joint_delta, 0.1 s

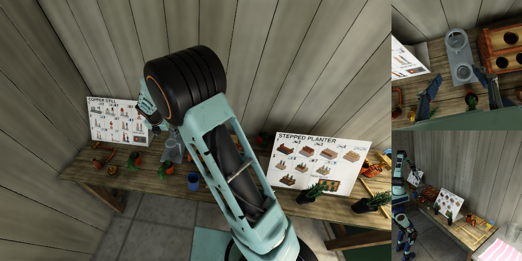R joints -52 38 -7 94 -21 34 60, 507 391 198, 40 2 -92, 4 -100 0, 90. Torso joints 420. Base. Camera 0 148 759, 70 11 -71, 15 -99 0

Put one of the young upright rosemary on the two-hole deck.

R528441491590490457473500 B500500500
